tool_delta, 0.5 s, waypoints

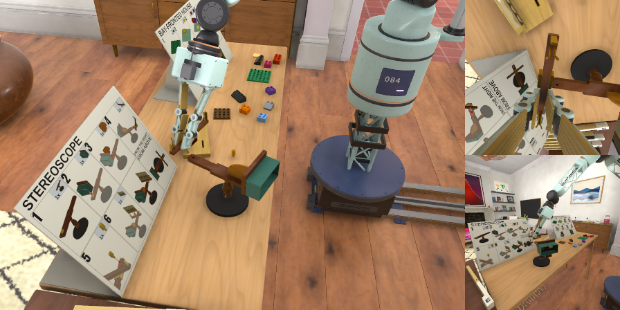R -125 657 804, -24 87 -42, 86 -1 -51, 13. Camera 822, 1 66 75, 100 -2 0

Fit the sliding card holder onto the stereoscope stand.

R490493545502497501487
